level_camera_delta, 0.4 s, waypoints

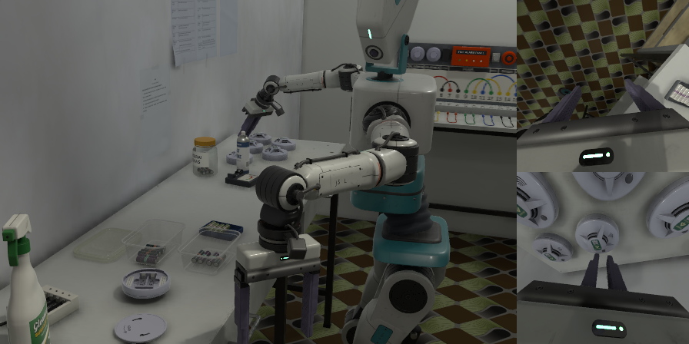R -49 582 2339, -42 84 35, -69 -4 -73, 19. L 38 559 870, -1 100 0, -91 -1 -41, 106. Base. Camera 648, 0 30 95, 100 -2 0

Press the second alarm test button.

R485498501494523489482 L500500500500500500500 B500500500
